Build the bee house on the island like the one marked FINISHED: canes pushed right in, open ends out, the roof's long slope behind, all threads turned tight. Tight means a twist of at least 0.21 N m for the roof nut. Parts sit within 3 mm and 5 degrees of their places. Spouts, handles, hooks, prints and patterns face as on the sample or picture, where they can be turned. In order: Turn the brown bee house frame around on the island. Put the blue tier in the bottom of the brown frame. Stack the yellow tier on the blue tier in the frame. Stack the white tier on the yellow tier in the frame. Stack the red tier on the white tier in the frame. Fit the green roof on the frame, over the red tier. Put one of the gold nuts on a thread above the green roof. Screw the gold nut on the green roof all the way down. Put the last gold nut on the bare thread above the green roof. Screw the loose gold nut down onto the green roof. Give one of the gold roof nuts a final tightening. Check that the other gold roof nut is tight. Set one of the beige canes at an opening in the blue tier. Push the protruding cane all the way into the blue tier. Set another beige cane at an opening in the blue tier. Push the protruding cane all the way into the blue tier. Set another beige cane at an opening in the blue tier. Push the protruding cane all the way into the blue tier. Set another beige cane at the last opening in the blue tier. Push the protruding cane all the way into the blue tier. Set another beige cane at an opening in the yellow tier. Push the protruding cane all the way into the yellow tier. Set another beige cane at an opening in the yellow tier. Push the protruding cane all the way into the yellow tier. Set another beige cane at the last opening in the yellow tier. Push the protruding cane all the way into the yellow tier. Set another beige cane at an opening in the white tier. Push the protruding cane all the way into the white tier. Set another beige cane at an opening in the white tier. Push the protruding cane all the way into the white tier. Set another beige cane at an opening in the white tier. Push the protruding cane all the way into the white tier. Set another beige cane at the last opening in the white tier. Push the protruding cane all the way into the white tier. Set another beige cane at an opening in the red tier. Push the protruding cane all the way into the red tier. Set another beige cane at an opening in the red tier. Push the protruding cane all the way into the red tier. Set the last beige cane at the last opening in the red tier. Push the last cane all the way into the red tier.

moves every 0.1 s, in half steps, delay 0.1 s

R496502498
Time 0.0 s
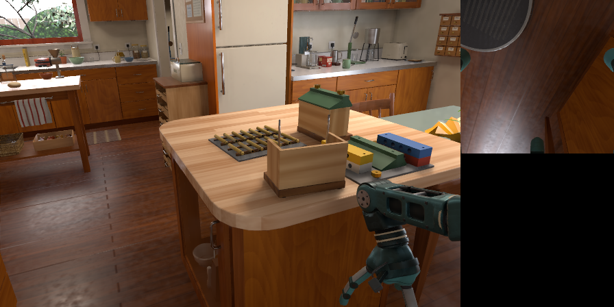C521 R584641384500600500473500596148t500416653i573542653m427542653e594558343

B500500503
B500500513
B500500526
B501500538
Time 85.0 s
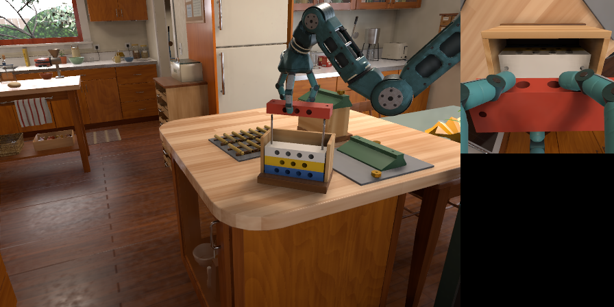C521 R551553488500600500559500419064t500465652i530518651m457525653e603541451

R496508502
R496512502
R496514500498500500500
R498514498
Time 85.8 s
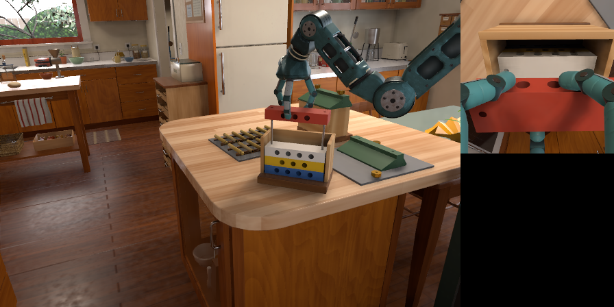C521 R550558488501600499558499419064t500465652i530518651m457525653e605542450

R500514500
R500532500
R502556498
R502572498
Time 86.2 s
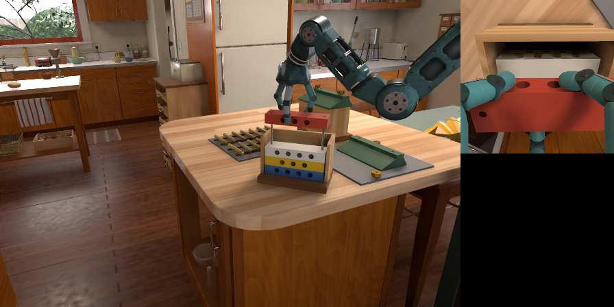C521 R550565488501600499558499419064t500465652i530517651m457525653e608544449

R500570500
R500558500
R500542500
R500528500
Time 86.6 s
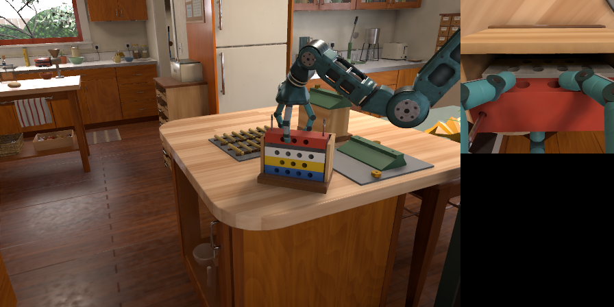C521 R550578488501600499558499419064t500465652i530517651m457525653e613548446

R500512500
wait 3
Rt500505498i494496498m517490497
Rt500498500i501501500m511494499
Rt500490501i509505502m504498500
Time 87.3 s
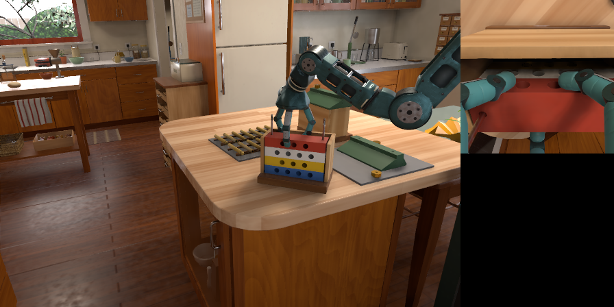C521 R550579488500600499558499419064t500465652i530517651m457525653e613548446

R500500500t500487501i512507502m502499500
Rt500487501i512507501
Rt500493500
Rt500499500i502501500m502499500
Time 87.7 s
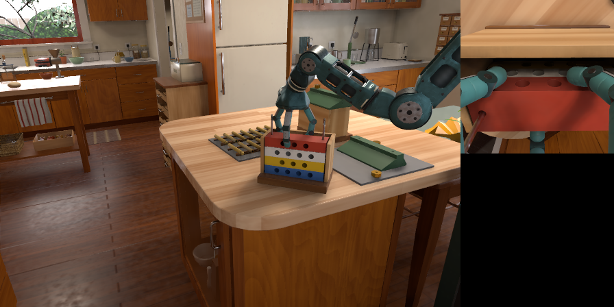C521 R550579488500600499558499419081t500451653i542524653m457525653e613548446

R500498502m503498500
R500494500
R500488500i499499500m503498499
R500484500
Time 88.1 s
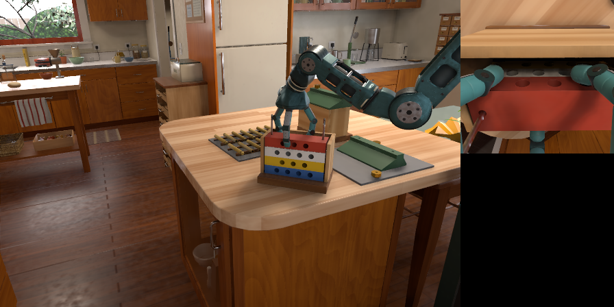C521 R550578488501600499558499419082t500451653i542524653m457525653e613548446

R500488502m503498499
R500492502
R502494502m504498500
R502494502
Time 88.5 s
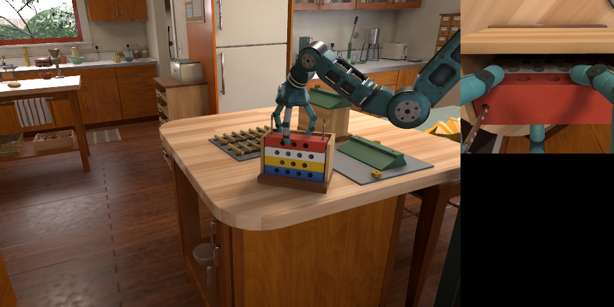C521 R550576488500600499559499419081t500451653i542524653m457525652e612548446

R502490500
R502484500
R500482502
R502482502m504497500
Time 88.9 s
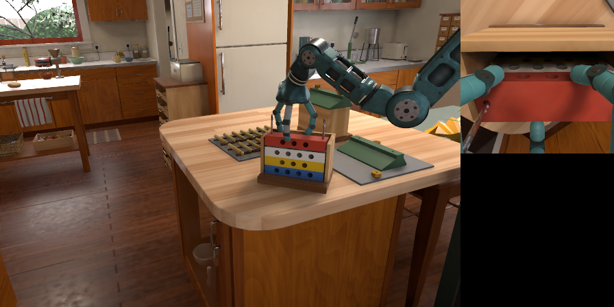C521 R550573488500600500558499419080t500451653i542524653m459524652e611547447

R506470502500504500500m499500500
R516458506500510500500m498501500
R534466516500524500500
R554484527500536500500m498501500
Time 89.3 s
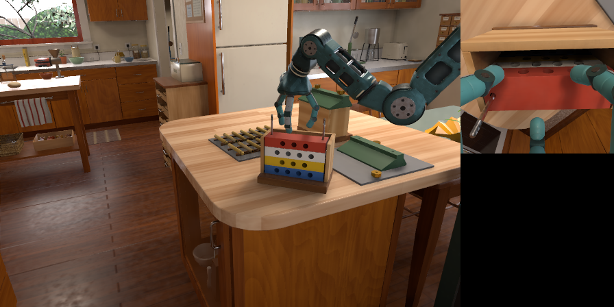C521 R552567490500600500554500416079t500452653i542524653m460523652e610546449

R578498539500550500500
R598508547500562500500
R605516549500570500500
R608522547500570498500
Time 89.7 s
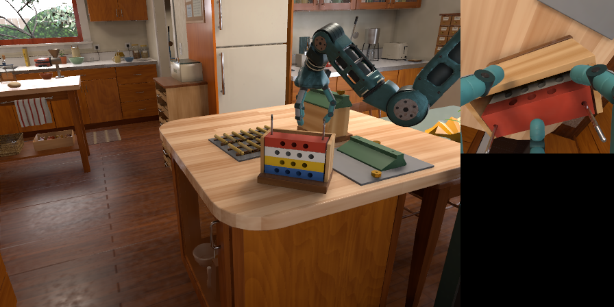C521 R570567498499600500516500401080t500452653i542524653m459524652e618549451

R606526547500570498500
R606530547500570498500
R606534545500570498500
R606534543500570498500
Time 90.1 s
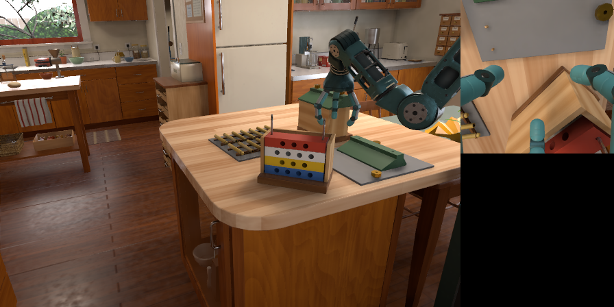C521 R593573508499600499463499407080t500452653i542524653m459524652e626552453

R606538541500570498500
R606540541500568498500
R600544539502564498500
R590546533502558498500
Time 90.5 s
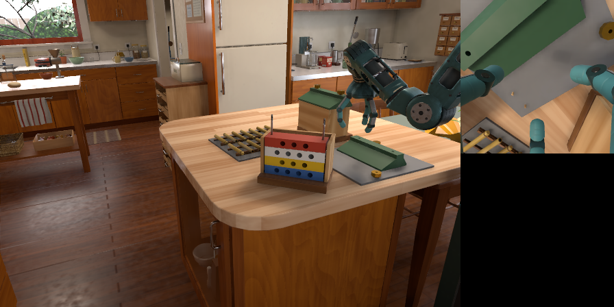C521 R616581518499600500422499438080t500452653i542524653m459524652e634552456

R564548523500542498500
R536548512500524498500
R516536506500510498500
R504522502
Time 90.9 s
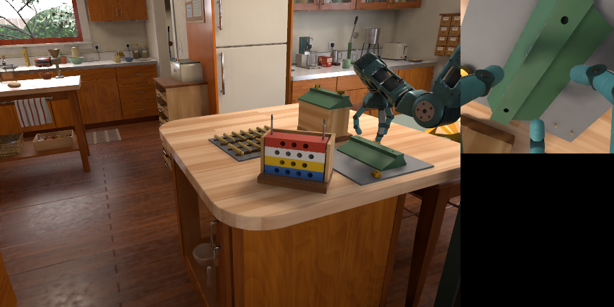C521 R629592522500600500408500462080t500452653i542524653m459524652e637553457

R500510500502500500500
hold
hold
hold
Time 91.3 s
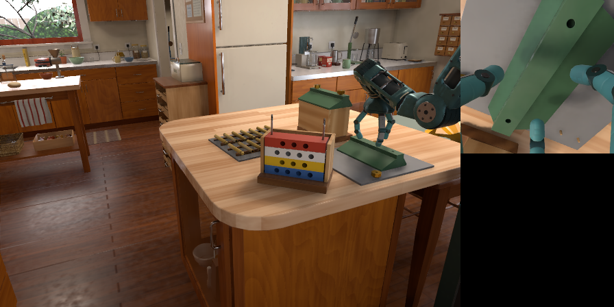C521 R629594522500600501407500462080t500452653i542524653m459524652e638553456

R500510500t500503500i497499500m502499500
R500522500498500500500t500505500i496497500m504498500
R500528498t500505500
R500526500t500505500i495497500m504498500
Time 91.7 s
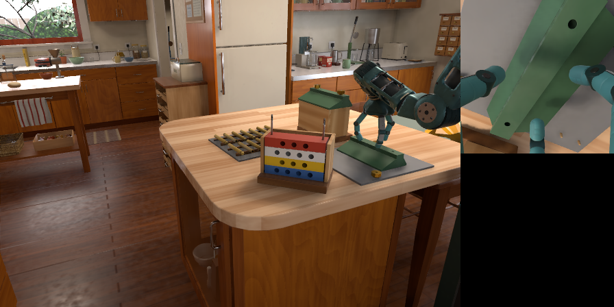C521 R629597522500600500407500462074t500455653i539523653m461523652e638553456

R500520498t500505500i495497500m504498500
R500512500t500505500i495497500m504498500
Rt500506500i495497500m504498500
Rt500506500i495497500m504498500
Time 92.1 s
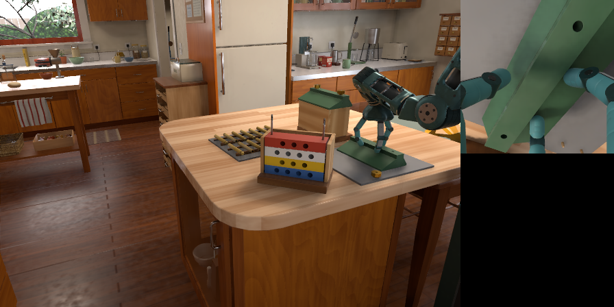C521 R629600522500600500407500462064t500461653i535520653m465520652e638553456

Rt500506500m504497500
Rt500506500i495497500m504497500
Rt500506500i495497500m504498500
Rt500506500i494497499m504497500
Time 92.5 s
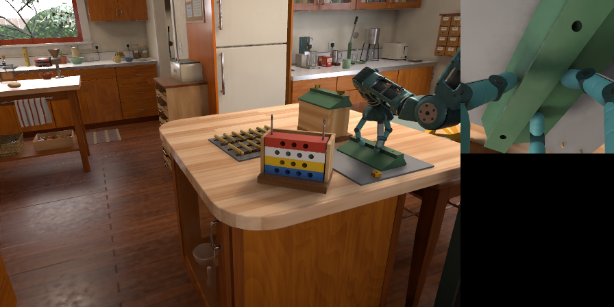C521 R629600522500600499407499462054t500468653i532519653m469518653e638553456

Rt500506500i494497499m504497500
Rt500500499i494496499m505497500
Ri495497500
R500504500500500498500i499500500m505497500
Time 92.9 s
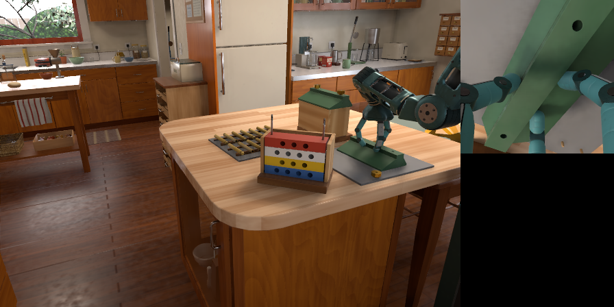C521 R629600522499600500408499462048t500470653i528516653m471517653e638553456

Rm506497500
hold
Rt500500501m506497499
Rm506496499
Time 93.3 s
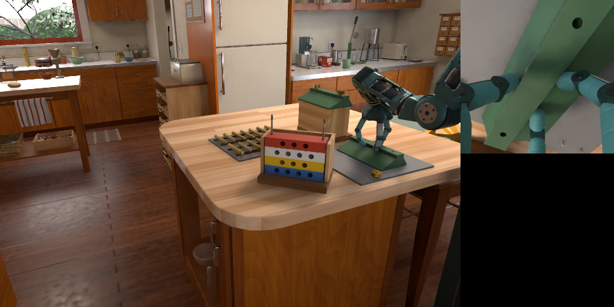C521 R628600522500600500408500462047t500469653i528516653m473516653e638553456

R504504498t500503499i495497498m506496498
R504502498t500509497i489493496m511493496
R502496496t500515494i483490493m517490492
R502488498
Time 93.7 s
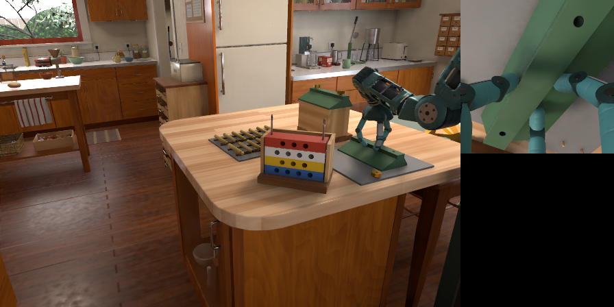C521 R629600522500600500408500462038t500469653i522513651m479512652e638553456

R500480500t500517494m512492495
R500478500t500516494i492495497m510493496
R498476500i494495497m508493496
R496474500t500517494i494494497m508493496
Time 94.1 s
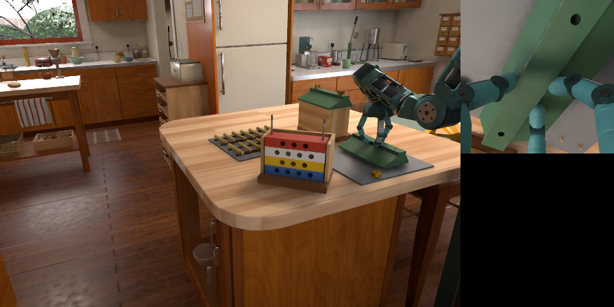C521 R629596522500600500407500462035t500468653i520511650m481511651e638553456

R488470500500500504500i494493497m508492496
R468474500498502510500i494493497m507492496
R444480499496504516500i495492497m507491496
R414494503494508522500i495492497m507491496
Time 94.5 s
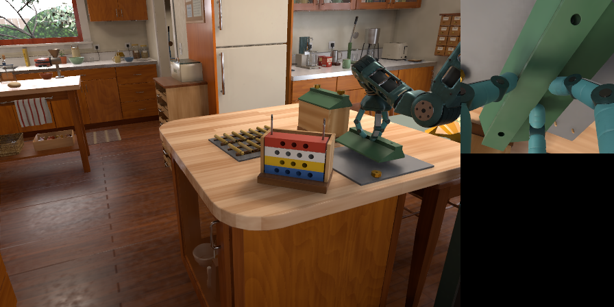C521 R622591522494600498407493463035t500468653i520511650m481511651e635551459

R392506509492514528500i495491497m506490496
R384508517490520530500i496491497m506490496
R384502529490528530500i496491497m506490496
R386490541488540528500i496490497m505490496
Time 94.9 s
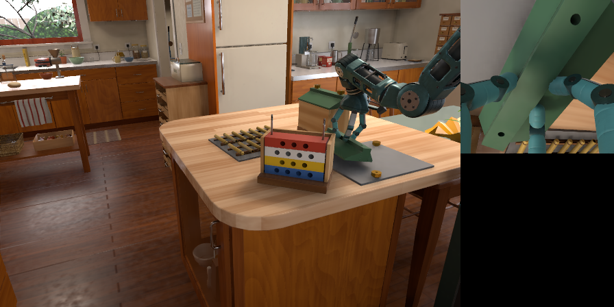C521 R597592525473596494406472479035t500468653i520511650m481511651e627545468

R391478547486550526500i497490497m505489496
R399466547486558524500i497490497m504489496
R406456543484562520500i497490497m504489496
R414450535484566518500t500518493i498490497m504489496
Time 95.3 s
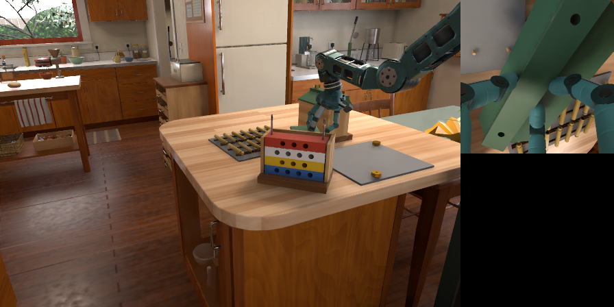C521 R574586535456590499412457521035t500468653i520511651m481511651e617529482

R420446527482566516500i498490497m503489497
R424444515480566514500i498490497m503489497
R426440505480566512500i498489497m503489497
R428440493476566510500i498489497m503489497
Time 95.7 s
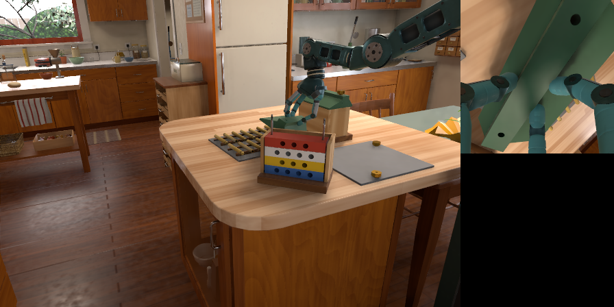C521 R556574539449586511439456565035t500468653i520511650m481511651e610516489

R424438481472564506500i498489497m503489497
R422436465470562502500i498489497m503489497
R423434449468562496500i498489497m503489497
R429432435466560492500i498490497m503489497
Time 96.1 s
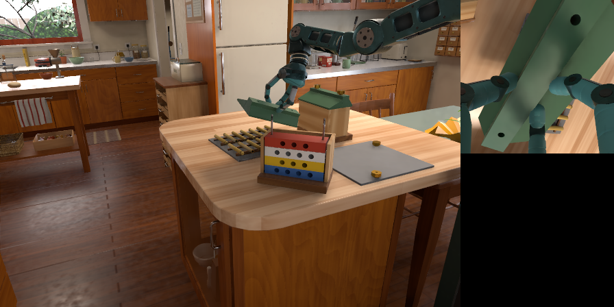C521 R539561532455588515478473594035t500468653i520511650m481511651e602507488

R433430425468558488500i498490497m503489497
R443432415468558482500i498490497m503489497
R453432407470556480500i498490497m503489497
R465436400474554480500i498490498m503489497
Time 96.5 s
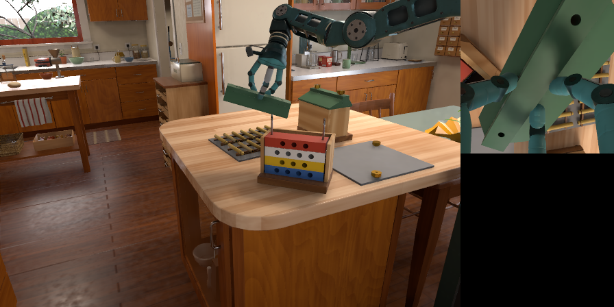C521 R527546514473596509518496598035t500468653i520511650m481511651e593503482

R473444394476554478500i498490498m503489497
R477454388480554478500i498490498m503489497
R479466384484554480500i498489497m503489497
R481478386490550482500i498489497m503489497
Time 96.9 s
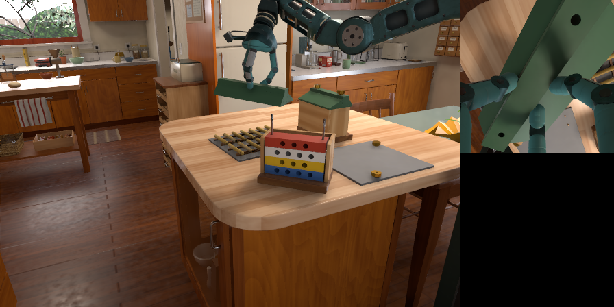C521 R521536490491600502555503583035t500468653i520512651m481511651e586508470

R483486394492546484500i498489497m503489497
R487490422496534490500i498489497m503489497
R493492452498520494500i498489497m503489497
R498494480498510498500i498489497m503489497
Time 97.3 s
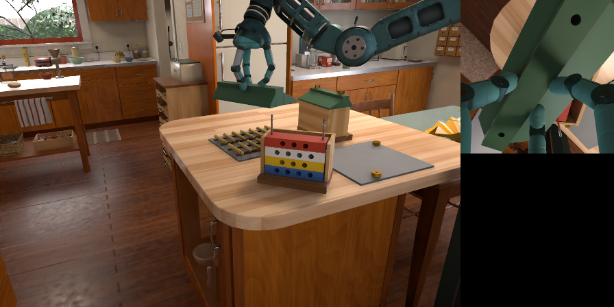C521 R518534472500600500575500567035t500468653i520511651m481511651e582512460

R502498496i498490497m503489497
Ri498490497m503489497
Ri498490497m503489497
Ri498490497m503489497 B499500500
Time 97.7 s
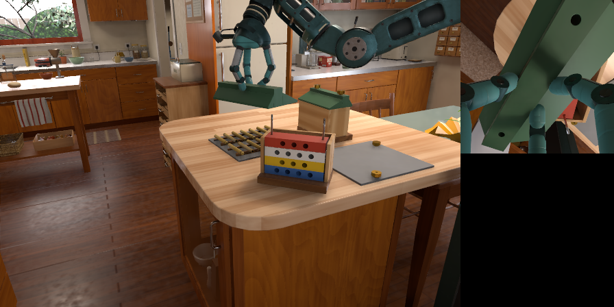C521 R519534472500600500576501565035t500468653i520511650m481511651e582513459

Ri498490498m503489497 B492500500
Ri498490498m503489497 B478500500
R506494502500500500500i498490498m503489497 B462500500
Ri498489497m503489497 B450500500
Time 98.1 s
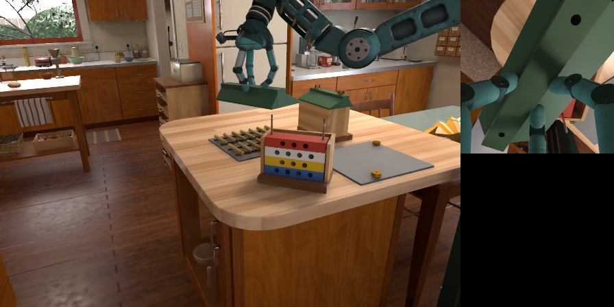C521 R524535474501600500576499566035t500468653i520512651m481511651e590513463

Ri498489497m503489497 B445500500
Ri498489497m503489497 B446500500
Ri498489497m503489497 B452500500
Ri498489497m503489497 B463500500
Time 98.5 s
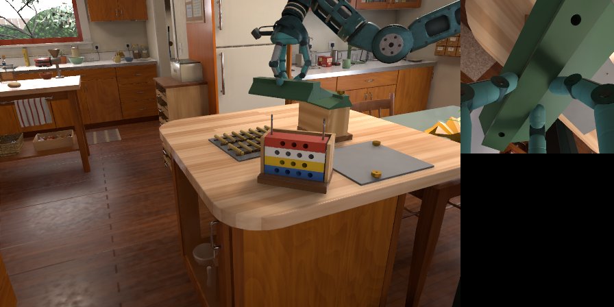C521 R550534484499600499576501565035t500468653i520511651m481511651e611512471

Ri498490497m503489497 B478500500
Ri498490497m503489497
Ri498490497m503489497
Ri498490498m503489497
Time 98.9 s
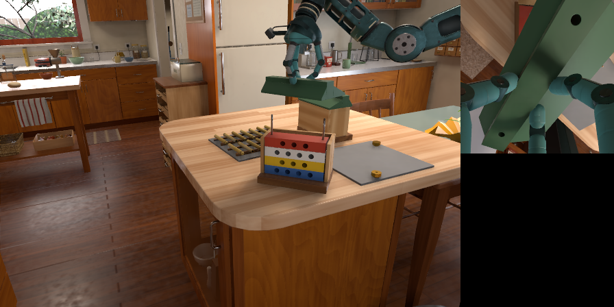C521 R554534486500600500576501565035t500468653i520511650m481511651e617513473

Ri498490498m503489497
Ri498490498m503489497
Ri498489497m503489497
Ri498489497m503489497
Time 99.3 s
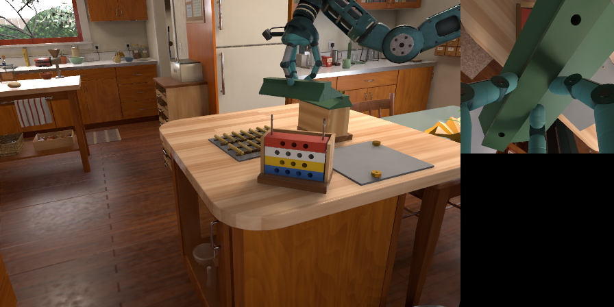C521 R553534486500600500576500565035t500468653i520512651m481511651e616512473

Ri498489497m503489497
Ri498489497m503489497
Ri498489497m503489497
R502500500500496500500i498489497m503489497
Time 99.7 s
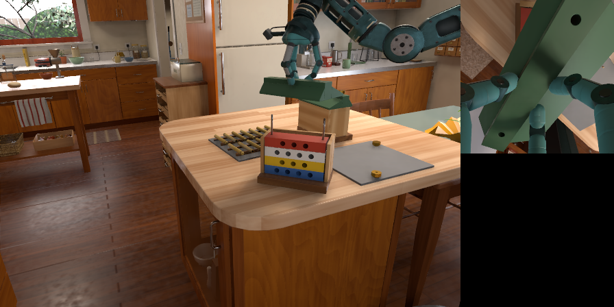C521 R553534486500600500576500565035t500468653i520511651m481511651e616512473

R504506500500488500500i498490497m503489497
R502516498500476500500i498490497m503489497
R500532494500460500500i498490497m503489497
R500542492500450500500i498490498m503489497
